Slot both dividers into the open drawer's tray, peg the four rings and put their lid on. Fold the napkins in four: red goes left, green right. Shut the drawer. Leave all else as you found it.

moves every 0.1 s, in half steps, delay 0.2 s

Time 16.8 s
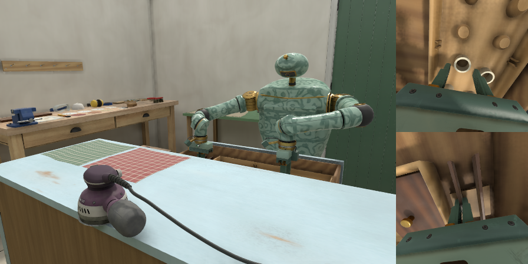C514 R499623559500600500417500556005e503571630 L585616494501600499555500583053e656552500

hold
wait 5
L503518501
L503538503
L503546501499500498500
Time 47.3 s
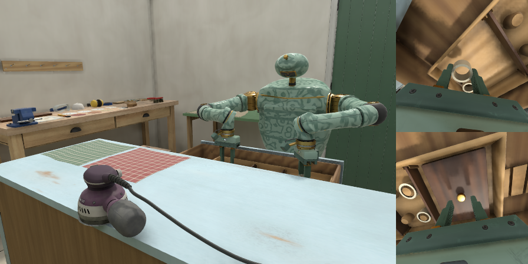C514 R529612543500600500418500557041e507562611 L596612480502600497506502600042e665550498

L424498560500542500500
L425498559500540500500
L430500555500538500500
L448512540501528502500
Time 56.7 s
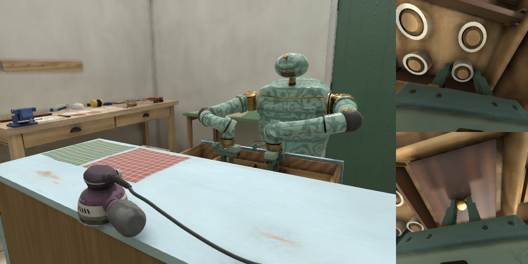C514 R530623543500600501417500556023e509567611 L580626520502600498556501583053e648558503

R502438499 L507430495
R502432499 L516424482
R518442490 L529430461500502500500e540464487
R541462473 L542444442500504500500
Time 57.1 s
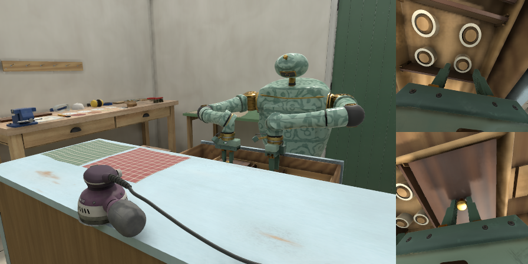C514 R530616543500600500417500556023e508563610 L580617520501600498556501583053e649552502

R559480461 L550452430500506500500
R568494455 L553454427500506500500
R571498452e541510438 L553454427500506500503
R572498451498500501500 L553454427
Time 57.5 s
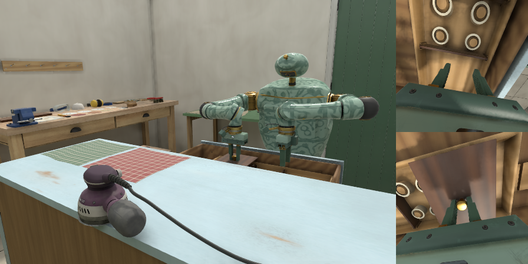C514 R539608536500600501417500556023e511559603 L590604507501600498559501581053e659545499

R573498453 L553454427500504500500
R573496453 L553452427498506501500
R567500458 L554454428498506501500
R557508462 L551454427499506498500
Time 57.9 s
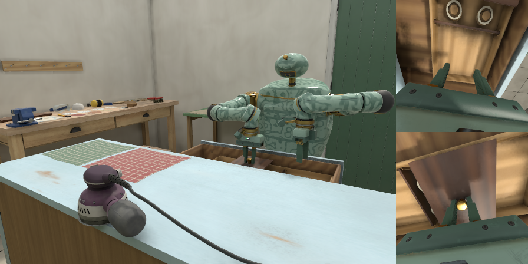C514 R555608526500600501417500556023e521560590 L601594491500600499562501578056e672539498

R539508474 L551454427499504498500
R518502490 L550454430500504500500
L545460439498504501500
L536468452498504501500
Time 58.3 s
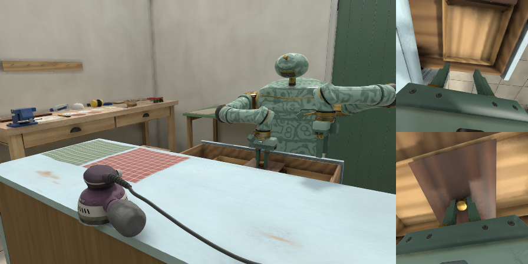C514 R565609518500600501417500556023e531560581 L613584475500600498565501576056e681533499

L522480471
R500498500 L510490487
hold
hold
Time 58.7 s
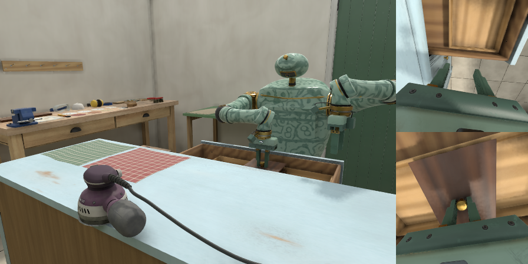C514 R565609518500600500417500556023e531560581 L620578466499600498567502574056e684530500

hold
R499504503
R499510503
R499516503
R501518502
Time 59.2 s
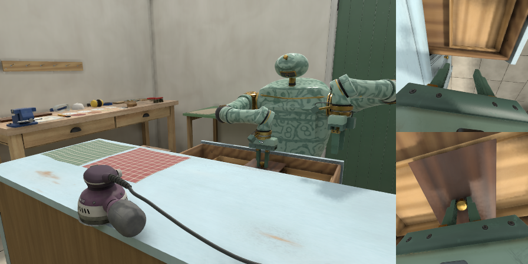C514 R565610518500600500417500556023e531561581 L620578466499600498567502575056e684530500

R501518502
R500516500
R500510500
hold
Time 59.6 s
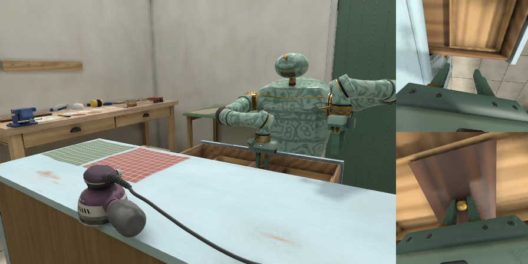C514 R565614519500600500417500556023e531563581 L620578466499600498567502575056e684530500

hold
hold
R501502502500500500517
hold
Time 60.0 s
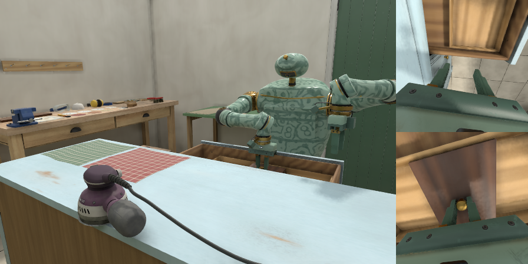C514 R565615518500600500417500556023e531564581 L620578466499600498567502575056e684530500

hold
hold
R501494502
R503468501
R504440498500498500500
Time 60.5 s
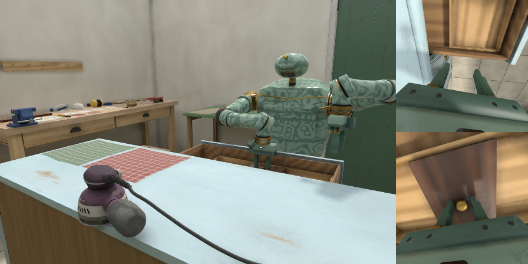C514 R565616518500600500417500556040e531564581 L620578466499600498567502575056e684530500

R505438496500484500500
R508450492500470500505
R511458486500454500500
R516456482500440500504
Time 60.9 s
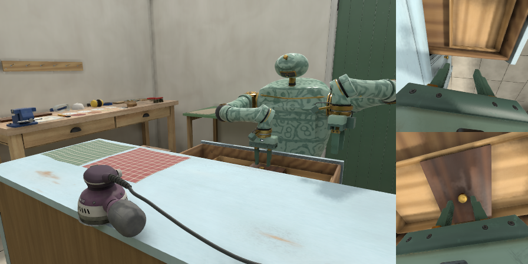C514 R565606518500600500415500552040e531558580 L620578466499600498567502575056e684530500

R519450479500428500500e528460483
R522444475498420501503
R524444474500416500500
R522444475500418500503
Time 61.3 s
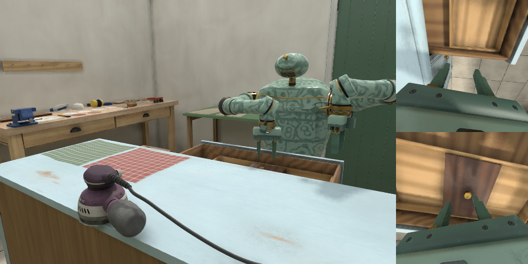C514 R568597514500600500401500512049e536549577 L620578466499600498567502575056e684530500

R520448476499424498500
R517456479499434498500
R515464485498446501500
R512472488498458501503
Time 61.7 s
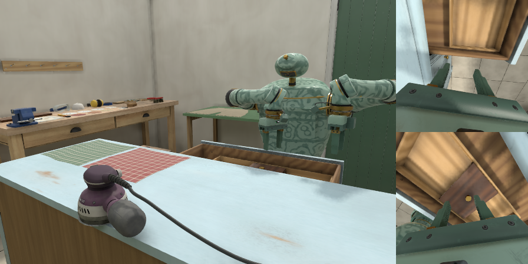C514 R573585509500600500411500454055e544538574 L620578466499600498567502575056e684530500

R508480492500472500500
R505488496500482500500
R504494498
hold
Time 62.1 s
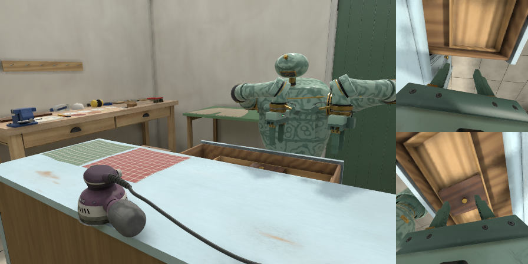C514 R575579506500600500430500428058e550534572 L620578466499600498567502575056e684530500

hold
hold
B501496500
B503490501
B504482502
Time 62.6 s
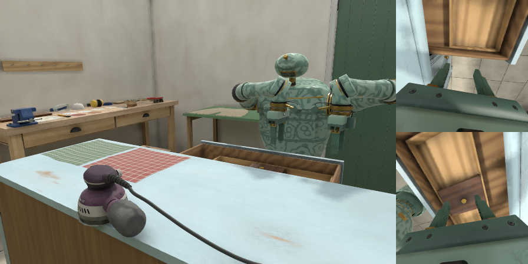C514 R576578505499600500433500426058e551533572 L620578466499600498567502575056e684530500

B506474503
B507467504
B509460504
B511453505
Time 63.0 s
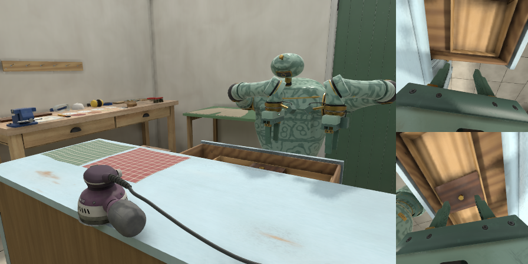C514 R570578507499600500433500425058e544533574 L614578468499600498566502575056e678530503

B512448506
B513444506
B514438507
B514436507
